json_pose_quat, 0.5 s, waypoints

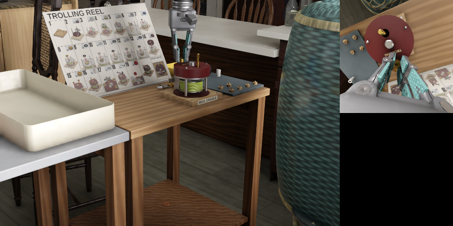R 638 -101 132, 1 0 -100, 67 74 1, 16. Camera -363 1102 473, 62 -71 -33, -75 -66 1
{"arm": {"position": [0.638, -0.101, 0.132], "rotation": [0.005, 0.358, 0.934, 0.003], "gripper": 0.016}}

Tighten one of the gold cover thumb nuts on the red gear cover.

{"arm": {"position": [0.637, -0.102, 0.133], "rotation": [0.003, 0.812, 0.583, 0.003], "gripper": 0.008}}
